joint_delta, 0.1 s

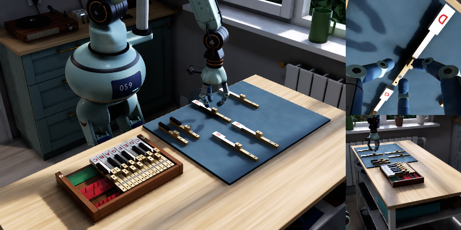R joints -20 37 114 -6 24 -64, 410 153 76, -1 -1 -100, 0 100 -1, 34, tips 0 -25 147, 22 13 147, -21 12 147. Torso joints 307. Base. Camera 1325 -843 837, -64 56 -52, 66 75 -1

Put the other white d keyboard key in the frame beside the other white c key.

R498512500504486499499t500500500i500500500m500500500 B500500500
